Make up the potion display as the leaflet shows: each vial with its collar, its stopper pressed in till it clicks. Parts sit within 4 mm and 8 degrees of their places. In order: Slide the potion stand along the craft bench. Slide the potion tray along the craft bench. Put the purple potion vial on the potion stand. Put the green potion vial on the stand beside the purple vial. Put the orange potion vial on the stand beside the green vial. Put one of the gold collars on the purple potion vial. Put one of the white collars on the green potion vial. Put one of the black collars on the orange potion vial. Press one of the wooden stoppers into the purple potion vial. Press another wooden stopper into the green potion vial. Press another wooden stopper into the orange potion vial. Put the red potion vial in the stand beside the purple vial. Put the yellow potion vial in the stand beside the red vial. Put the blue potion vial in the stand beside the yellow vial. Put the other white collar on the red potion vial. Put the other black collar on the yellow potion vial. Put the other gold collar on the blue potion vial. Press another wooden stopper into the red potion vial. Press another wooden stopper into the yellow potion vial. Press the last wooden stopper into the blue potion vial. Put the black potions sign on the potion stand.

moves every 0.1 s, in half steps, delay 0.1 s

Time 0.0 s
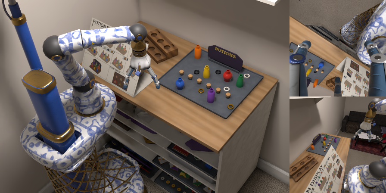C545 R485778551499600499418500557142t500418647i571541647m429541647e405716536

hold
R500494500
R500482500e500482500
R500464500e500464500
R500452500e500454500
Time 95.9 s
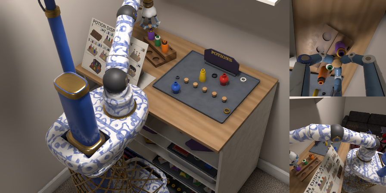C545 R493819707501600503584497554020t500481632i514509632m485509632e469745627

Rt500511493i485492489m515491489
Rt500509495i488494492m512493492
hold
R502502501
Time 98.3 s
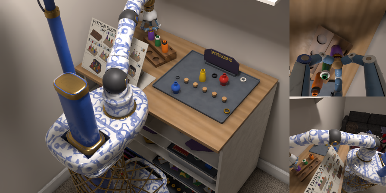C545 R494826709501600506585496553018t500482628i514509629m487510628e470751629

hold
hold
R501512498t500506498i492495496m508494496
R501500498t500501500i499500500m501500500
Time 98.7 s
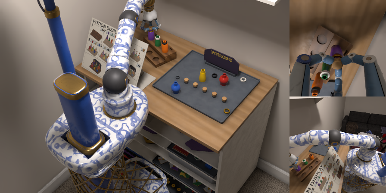C545 R494826709501600505585496553018t500482628i513509629m487510628e470751629

R503500500t500499500i499500500m500500499
R503500500t500499500i500500499m500500499
R500498500t500498500i501500500m499500500
R500496500t500497501i502501500m499501500
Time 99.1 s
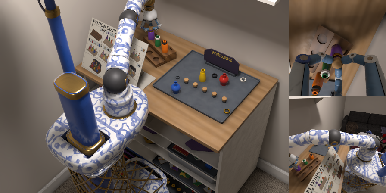C545 R494826709501600504585497553022t500480629i515510630m485511629e470751629

R500486500m498501500
R503474495t500498499
R516472470500508500500t500500499i501501500
R531476439499514502500t500499501i504502501m497501502
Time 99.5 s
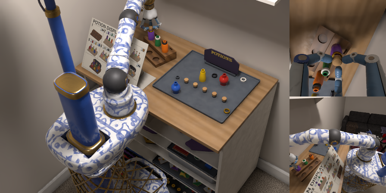C545 R494823709501600504585497553026t500477630i517511630m483512629e470749628

R540482416499518502500t500498503i504502502m496501503e490406456
R546492408497520500500i504501502m496501503e494418454
R547496406497522500500t500498502i503501502m497500502e501430454
R547498406497522500500m498500501
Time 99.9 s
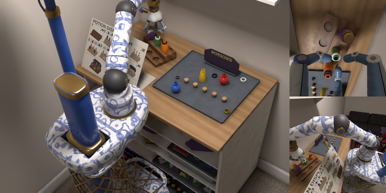C545 R502819693501600504591497542033t500475631i520512632m480513632e469731620

R548500404497520500500
R548500404496520502500
R547500406496522502500
R547502406497522500500m499500500
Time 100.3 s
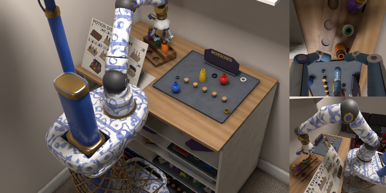C545 R512819672501600503596498527035t500474632i522513633m478513632e471719610

R550504405497522500500
R549506407496520502500
R549510407496520502500
R546516408497520500500
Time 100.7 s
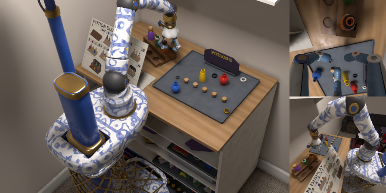C545 R522820652500600502599500512036t500474632i522513633m478513632e474712601

R546524410497520500500
R545532412497520500500
R543546418497520500500
R537558428497516500500
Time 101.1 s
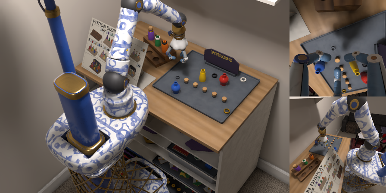C545 R532825633500600501600500497036t500474632i522513633m477513632e479710596

R527560448497512500500
R518550468500508500500
R508530486
hold
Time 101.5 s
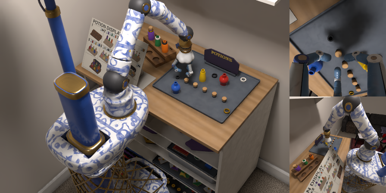C545 R538836621499600499599501487036t500474632i522513633m477513632e487714597

hold
hold
hold
R496500502 B500498500
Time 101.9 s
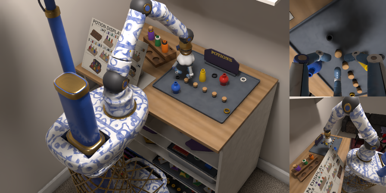C545 R538838620499600500599501487036t500474632i522513633m477513632e488714597

R491500506 B500495501
R490500507 B500492501
R490498507 B501492501
B501495501
